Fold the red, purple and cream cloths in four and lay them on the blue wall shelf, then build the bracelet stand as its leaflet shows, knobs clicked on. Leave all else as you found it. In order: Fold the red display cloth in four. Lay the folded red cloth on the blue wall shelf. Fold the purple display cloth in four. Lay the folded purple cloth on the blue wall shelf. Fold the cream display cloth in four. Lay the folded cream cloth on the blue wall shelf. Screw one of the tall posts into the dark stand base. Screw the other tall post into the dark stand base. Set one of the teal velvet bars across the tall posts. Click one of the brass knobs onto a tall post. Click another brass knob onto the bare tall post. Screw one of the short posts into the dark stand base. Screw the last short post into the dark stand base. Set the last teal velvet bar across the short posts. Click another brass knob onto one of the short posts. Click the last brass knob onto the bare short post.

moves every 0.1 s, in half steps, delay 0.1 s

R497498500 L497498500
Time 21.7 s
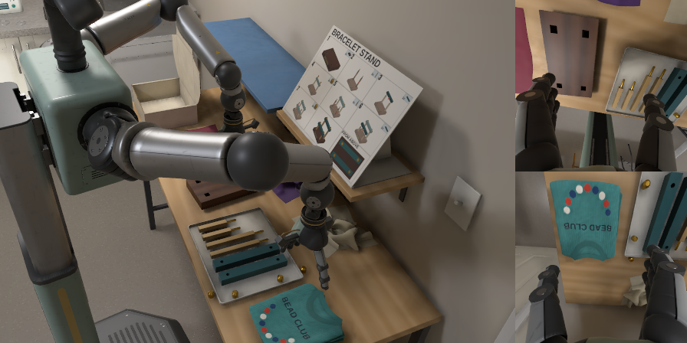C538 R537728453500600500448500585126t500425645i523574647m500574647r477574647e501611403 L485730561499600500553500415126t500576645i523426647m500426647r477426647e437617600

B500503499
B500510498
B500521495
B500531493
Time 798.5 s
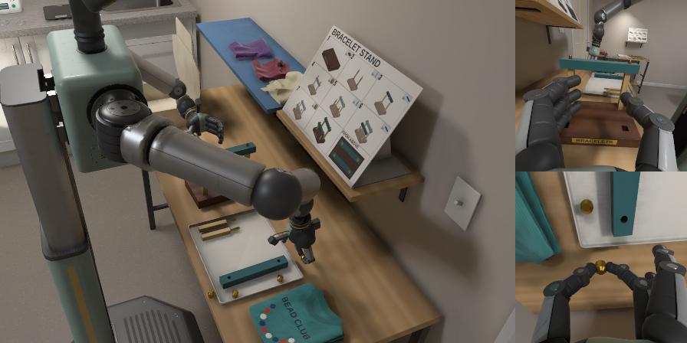C538 R539760489514598511461495592012t500484644i523581644m500513646r477577645e512644422 L462735602546500411411500454059t500539645i523462647m500462647r477462647e373674644

R473440532e509468514
R470438538
R470438541
R472444542
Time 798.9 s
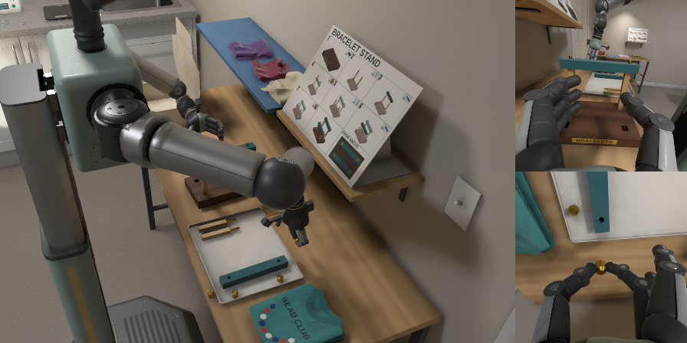C538 R534747496514598511461495592012t500484644i523581644m500513646r477577645e513638424 L462735603546500411411500454059t500539645i523462647m500462647r477462647e373674644

R472446545
R470450546501502499500
R470448549
R469450550e514470552
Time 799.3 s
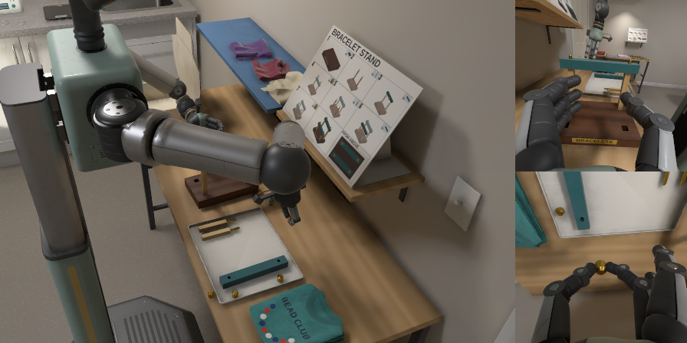C538 R528736506515598512461495592012t500484644i523581644m500513646r477577645e515634430 L462735603546500411411500454059t500539645i523462647m500462647r477463647e373674644

R469450553501498499500
R466450556
R466454556501500499500
R468456560
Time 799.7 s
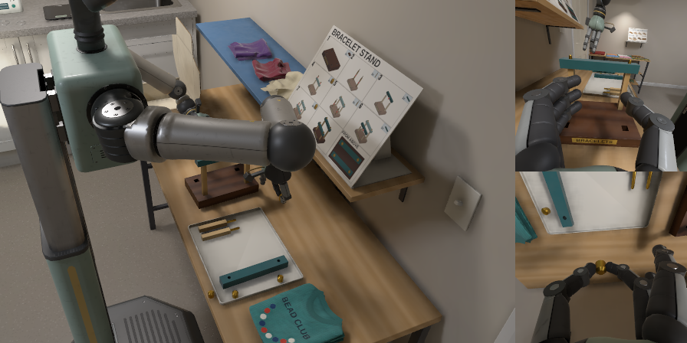C538 R521725518515598513460494592012t500484644i523581644m500513646r477577645e518628441 L462735603546500411411500454059t500539645i523462647m500462647r477462647e373674644

R468460563e506472566
R469466562501500499500e499458574
R469474562e496458571
R468482563503500500500e494474574
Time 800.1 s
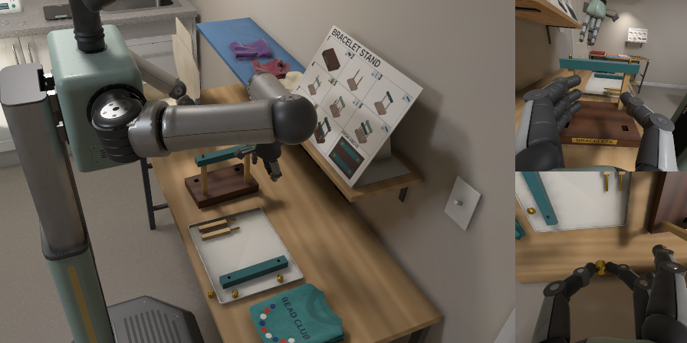C538 R514717532516598513461494592012t500484644i523581644m500513646r477577645e519621455 L462735603546500411411500454059t500539645i523462647m500462647r477462647e373674644

R469488565503500500500e494490571
R471490566
R471494566
R470494570501500499500
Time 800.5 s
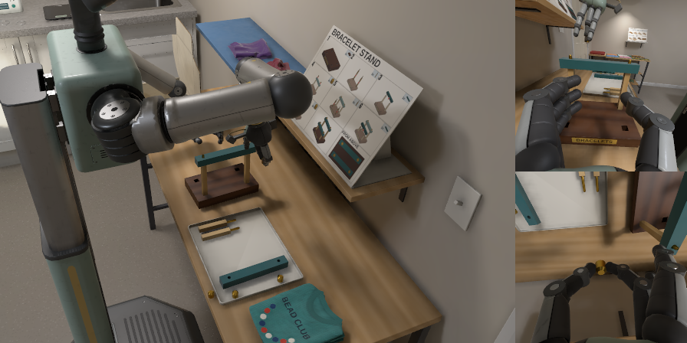C538 R508714547516598514461493592012t500484644i523581644m500513646r477577645e517617471 L462735603546500411411500454059t500539645i523462647m500462647r477462647e373674644

R470496570
R470496570e475492576
R471496569e466476577
R474496569e463480575
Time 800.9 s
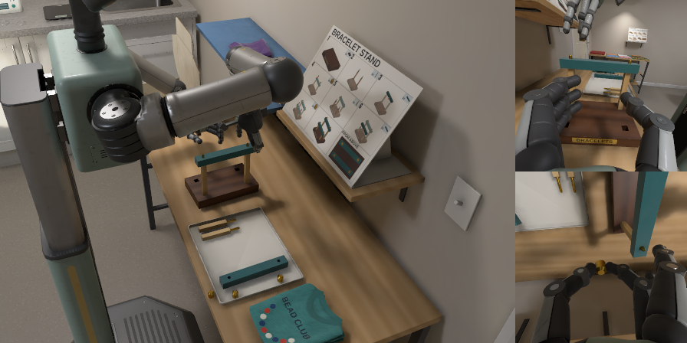C538 R501713563516598514461493592012t500484644i523581644m500513646r477577645e513617488 L462735603546500411411500454059t500539645i523462647m500462647r477462647e373674644

R474498566
R478504556
R483510542
R488510527
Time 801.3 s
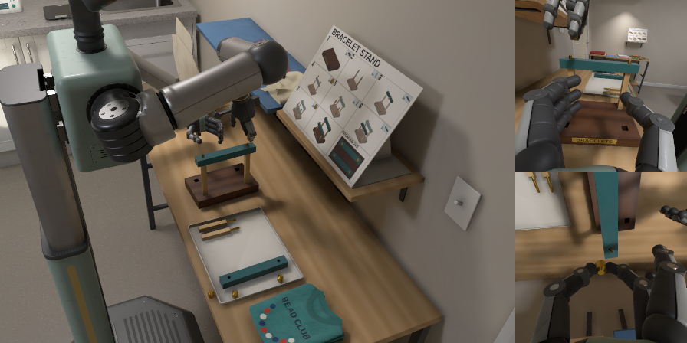C538 R496713577516598514461493592012t500484644i523581644m500513646r477577645e506615502 L462735603546500411411500454059t500539645i523462647m500462647r477462647e373674644

R492506514
R496502504
hold
hold
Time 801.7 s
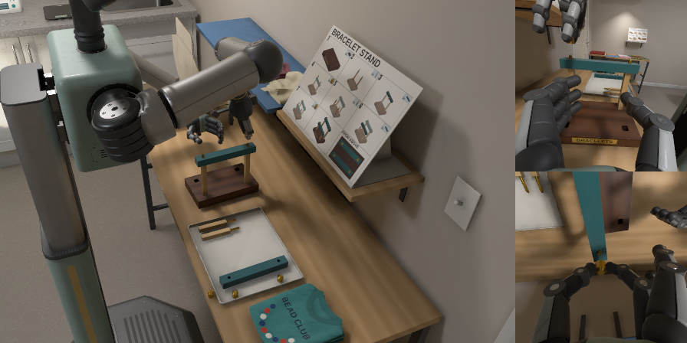C538 R494715582516598515461493592012t500484644i523581644m500513646r477577645e504617506 L462735603546500411411500454059t500539645i523462647m500462647r477462647e373674644

hold
hold
hold
R498498496
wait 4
R500500497
R500504497
R498506496
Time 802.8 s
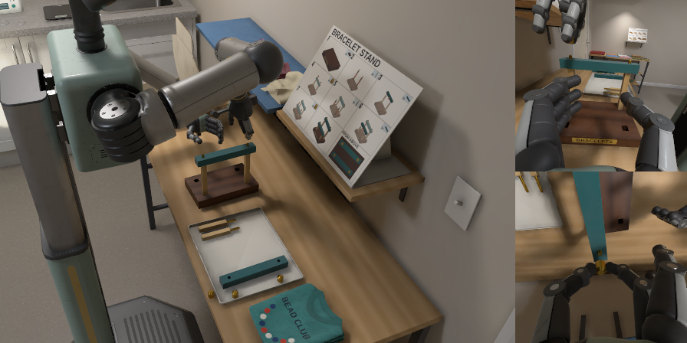C538 R494716582516598515460493592012t500484644i523581644m500513646r477577645e504617506 L462735603546500411411500454059t500539645i523462647m500462647r477463647e373674644

R497508497
R499510499
R499512499
R500512497
